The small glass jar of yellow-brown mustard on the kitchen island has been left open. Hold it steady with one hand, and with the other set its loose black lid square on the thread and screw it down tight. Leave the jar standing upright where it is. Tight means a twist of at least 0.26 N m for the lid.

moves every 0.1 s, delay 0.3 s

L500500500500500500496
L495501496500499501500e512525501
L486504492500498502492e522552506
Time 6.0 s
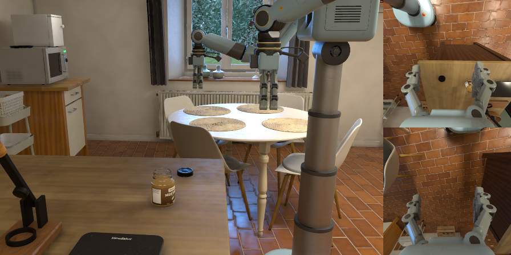C515 R509557658499600500491500400104e587521652 L554546487500600500491500400104e610455442

L475508486500498504500e520567513
L464512480499497506495
L457514476499495507500
L455515475499495507496
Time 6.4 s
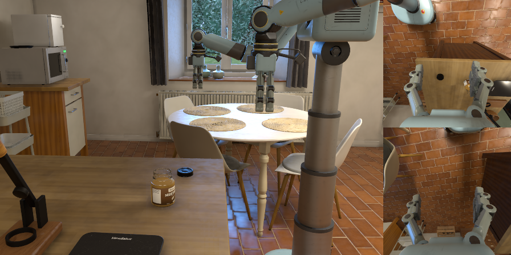C515 R509557658499600500491500400104e587521652 L548548483497600501493501400095e617473445

L454515475499495508500
L454515475499495508495
R501499500 L454514474498495508500
L453514473498495508496
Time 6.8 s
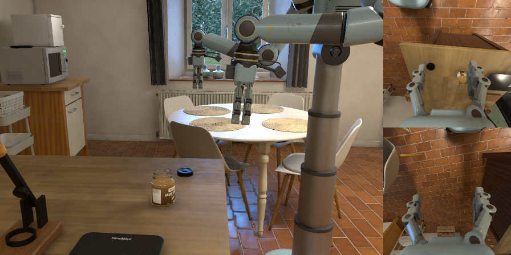C515 R509557658499600500491500400104e587521652 L529555473488599500500500400086e614496456

L453514473498495508500
L454514473498494508495
L456515475498494508500
L459518476498495508496
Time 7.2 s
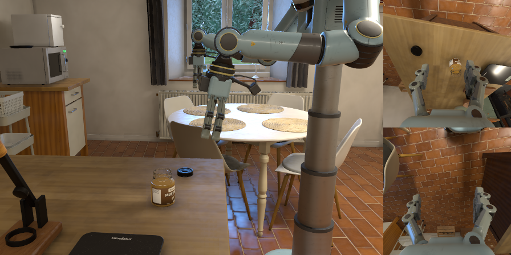C515 R509557658499600500491500400104e587521652 L508561462478598499507500400077e601506467

L468519482498496507500
L480518489498497505500
L491513494
L497505498499499502500
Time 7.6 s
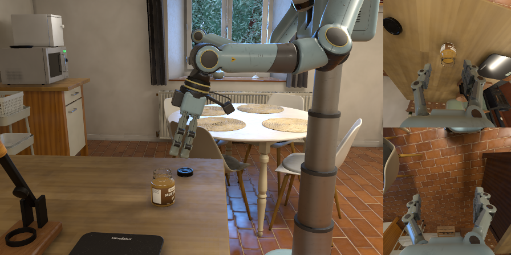C515 R509557658499600500491500400104e587521652 L491569453469595496514501401068e585507477

hold
hold
hold
hold
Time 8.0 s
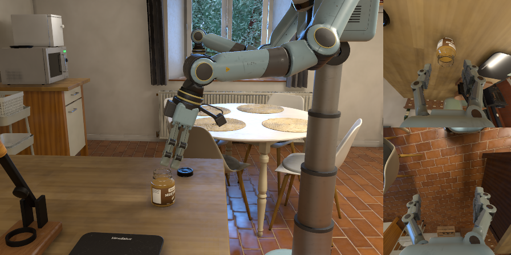C515 R509557658499600500491500400104e587521652 L488573452466594495515500401068e583507479

L501499499
L501499498
hold
L500499500
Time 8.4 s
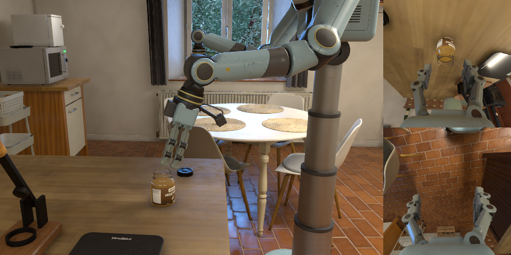C515 R509557658499600500491500400104e587521652 L488573452466594495515500401068e583507479

hold
hold
L498505502
L495512503
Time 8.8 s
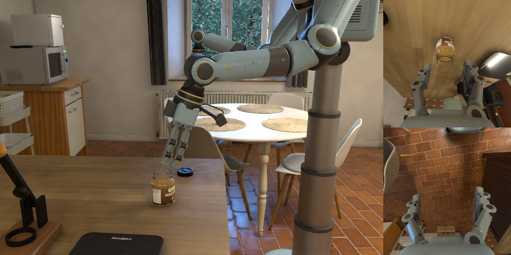C515 R509557658499600500491500400104e587521652 L488573452466594495515500401068e583507479

L494516503
L494516502
L495514500
L496510499
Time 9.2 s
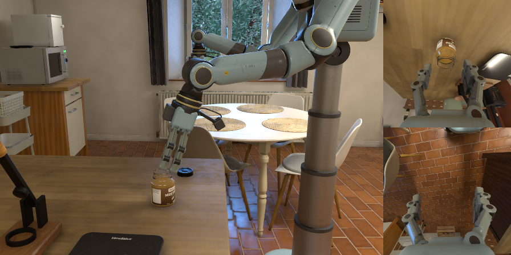C515 R509557658499600500491500400104e587521652 L486577453466594495515500401068e579507482

L498506500
L500501500
hold
L501499500500500500464
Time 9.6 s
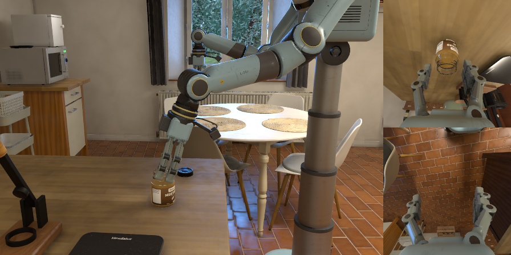C515 R509557658499600500491500400104e587521652 L485582453466594495515500401068e575505484

hold
hold
hold
hold
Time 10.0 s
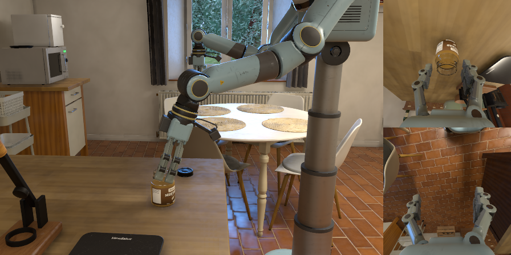C515 R509557658499600500491500400104e587521652 L485582453466594495515500401054e575505484

hold
hold
hold
R500499497498502499500 L500493500
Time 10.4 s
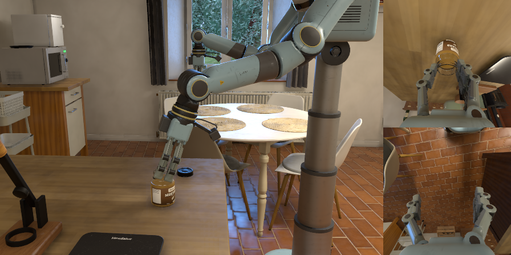C515 R509557658499600500491500400104e587521652 L485582453466594495515500401044e575505484

R499499494496505498500 L500485501
R497498491493508496500 L500478505500501500500
R497497488490510495500 L500474512500502500500
R496496486489511495500 L499474521501505501500
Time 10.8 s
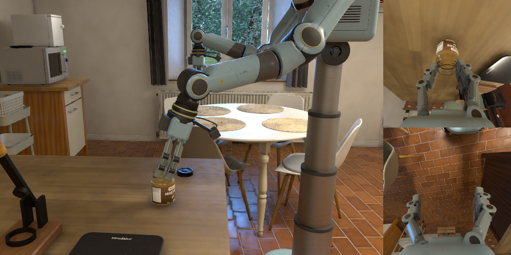C515 R509557656501600497488497401104e586520652 L484579453466594495515500401043e576506484

R496496485489512495500 L498478529501508501500
R496496485489512494500 L498483534501510500500
R496496485489512494497 L497487537501510500500
R495496485488512495500 L497489538501509500500
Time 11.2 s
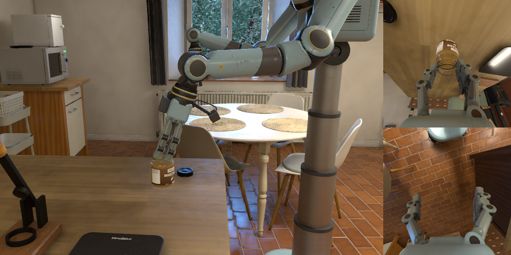C515 R507556650507598481471483406104e581516654 L484569461466594497508500400043e581508482

R495497485488512495497 L498489538501509500500
R495496485489512495500 L498489538501510500500
R496495485489512495500 L498489538501510501500
R496496485489512495500 L497489538502509501500
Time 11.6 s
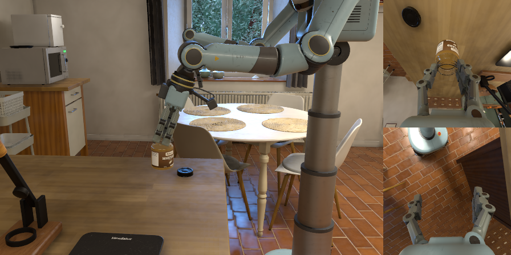C515 R505554643510592463452472417101e577513657 L483564477466594503494501400043e582512486

R495496485489512495500 L498489537502509500500
R495496485488512494500 L498489537501510500500
R495496485488512494497 L498489538501510500500
R495496485489512495500 L498489538501509500500
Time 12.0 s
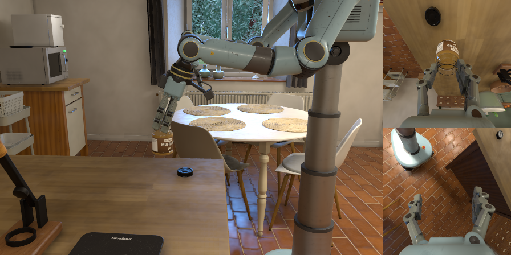C515 R502553636510584446436464432101e576512658 L482560493466594509480503402043e580515493

R495495485489512495500 L498489537501509501500
R495495486489512495500 L498489536501509501500
R494495486489512495500 L498489537501509500500
R494496485489512495500 L499489537501509500500
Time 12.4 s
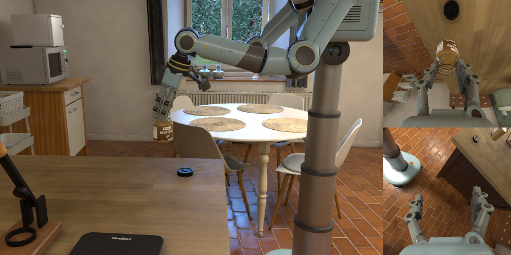C515 R500551630505572431421461452098e576512659 L481555510468593515466503406043e578517501

R495496485488512495500 L499489537501509500500
R495496485488512494500 L498489537501509500500
R495496486489512494500 L498489537501509500500
R494495486489512495500 L499489537501509501500
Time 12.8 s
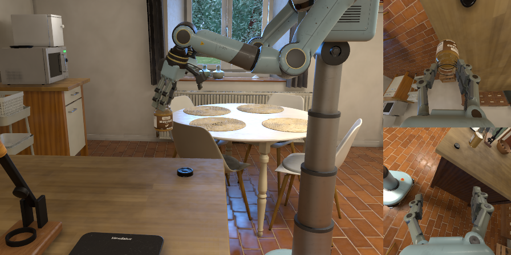C515 R497549623497559420411461474098e578513659 L480551526470593520454504411043e574518511

R494496485489512495497 L499488537502510501500
R494497485489512495500 L499489537502510500500
R494497486489512495500 L498489537501509500500
R493497486488512495500 L498489537501509501500
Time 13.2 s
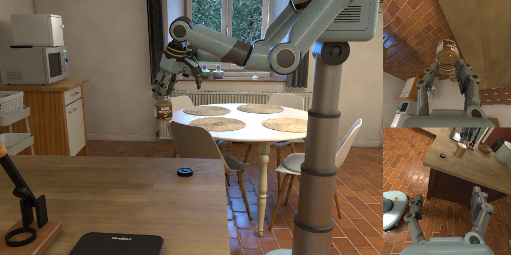C515 R494547617487546412405467497097e581516658 L479547542473593526441505419043e571517522

R493497486488512495500 L499488537501509501500
R493498486489512494500 L499489537501509500500
R493498486489513494500 L498488536501509500500
R493499487489513495500 L499489536501509500500
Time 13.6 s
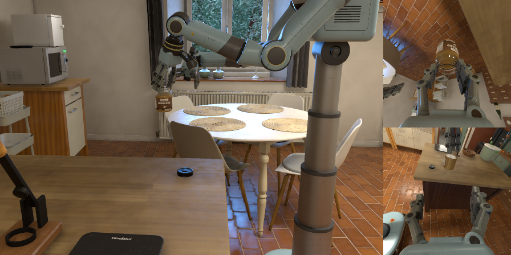C515 R491547611474532409405477519095e585519655 L478542558476592530431506428043e567514533

R493499487489512495497 L499489535501509501500
R493499487490511495497 L499490532501508501500
R492500486491510496500 L499491527501506500500
R492500485495506498500 L500493520501504500500
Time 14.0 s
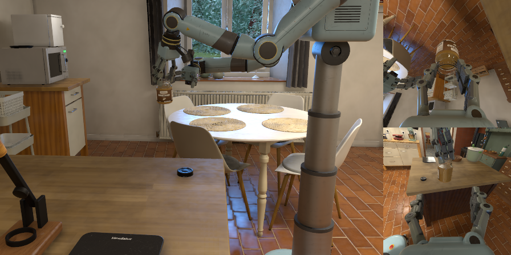C515 R488546605459520411409491540093e590523650 L477538574481592534421506439043e564509543

R492501484 L500494514
R495501490500500500500 L500496507501501500500
hold
hold
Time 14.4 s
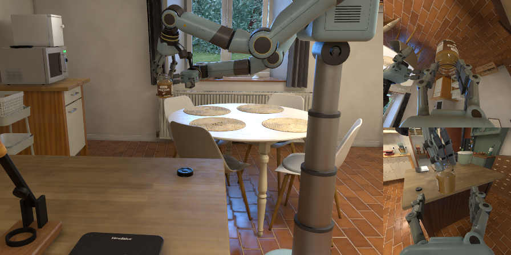C515 R484547598452514414413498548092e590523645 L477535584483592536417507444043e562505549

hold
R501499500
hold
R501499500
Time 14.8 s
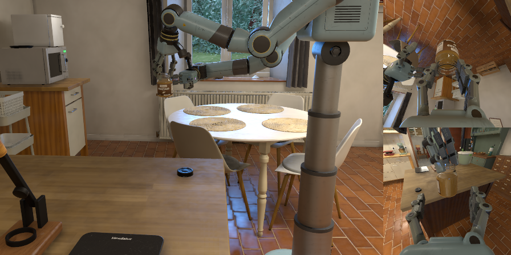C515 R483547598452514413412498548092e589522645 L477535584484592537417507444043e561505549

hold
R501499500
hold
hold
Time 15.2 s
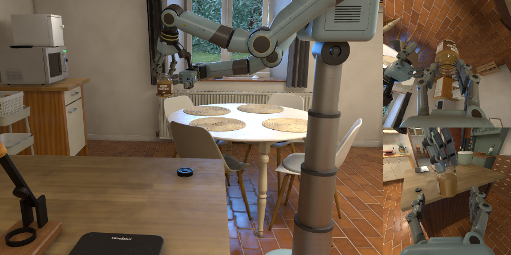C515 R483546597452514413412498548092e589522645 L477535584484592537417507444043e561505549

R496500491500500500496
R490501482501500500491
R486501474
R484502471501500500495
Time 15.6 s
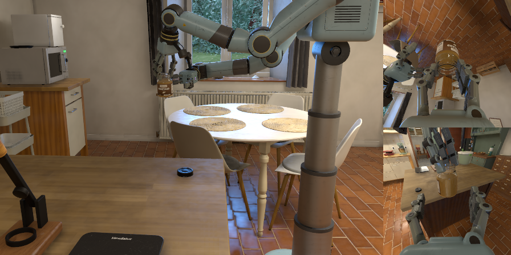C515 R483547596452514413412498548091e588522644 L477535584484592537417507444043e561505549

R487503476
R491502484
R496501492
hold
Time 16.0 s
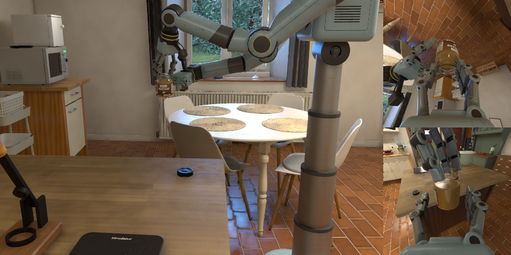C515 R476548585452515413412497548078e580515638 L477535584483592537417507444043e561505549

hold
R501499501500500500466
hold
R501500500
